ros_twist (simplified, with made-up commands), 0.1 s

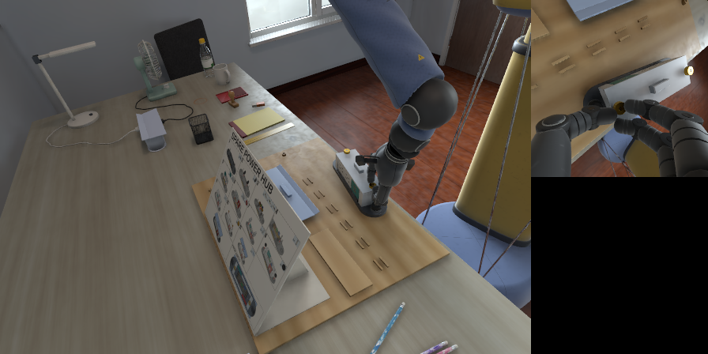R 613 -168 83, -19 -35 -92, -73 -58 37, 2, tips 0 -15 158, 15 16 161, -15 3 158. Camera 1191 189 707, -40 -64 -65, -77 62 -13

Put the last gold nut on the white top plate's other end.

twist: {linear: {x: 0.006, y: 0.008, z: 0.001}, angular: {x: 0.01, y: -0.02, z: -1.52}}
gripper: {position: 0.000}
thumb: {thumb_x: 0.000, thumb_y: 0.000, thumb_z: 0.000}
index: {index_x: 0.000, index_y: 0.000, index_z: 0.000}
middle: {middle_x: 0.000, middle_y: 0.000, middle_z: 0.000}
